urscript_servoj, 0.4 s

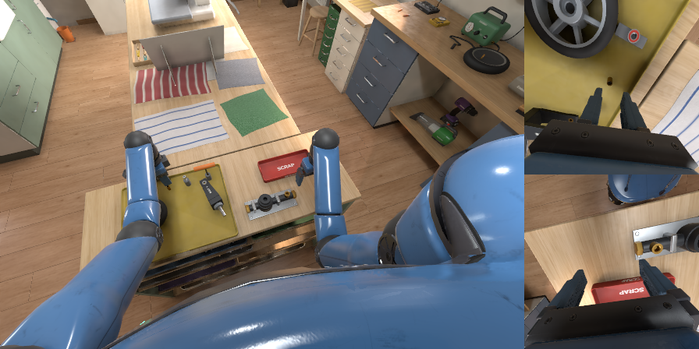R joints 18 6 108 0 -114 -18, 440 -330 106, 0 0 -100, 0 100 0, 94. L joints -1 33 62 0 -95 -75, 630 211 78, 0 0 -100, 97 25 0, 34. Torso joints 830. Base. Camera 94 -21 840, 49 -16 -86, -31 -95 0
servoj([0.3066, 0.0980, 1.8848, -0.0003, -1.9833, -0.3065]) # right
rq_move(0) # right
servoj([-0.0092, 0.5816, 1.0763, -0.0036, -1.6557, -1.3053]) # left
rq_move(162) # left
set_torso([0.830])
set_base([0.000, 0.000, 0.0000])

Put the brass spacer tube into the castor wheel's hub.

servoj([0.3064, 0.0976, 1.8860, -0.0003, -1.9837, -0.3064]) # right
servoj([-0.0026, 0.5670, 1.0881, -0.0038, -1.6516, -1.3105]) # left
set_base([0.000, 0.000, -0.0002])
